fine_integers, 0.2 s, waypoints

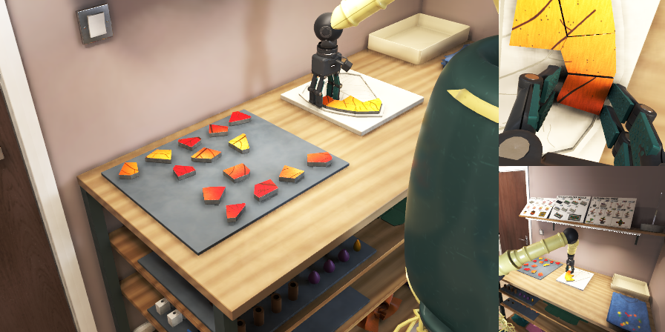R 768 -405 41, 0 1 -100, 13 99 1, 62. Base. Camera -217 861 855, 60 -57 -56, -70 -71 -3
76753,-40536,4124,2066,31319,90,6158,0,0,0

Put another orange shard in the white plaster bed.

76978,-39573,6219,2070,31312,91,6159,-17,3,-2
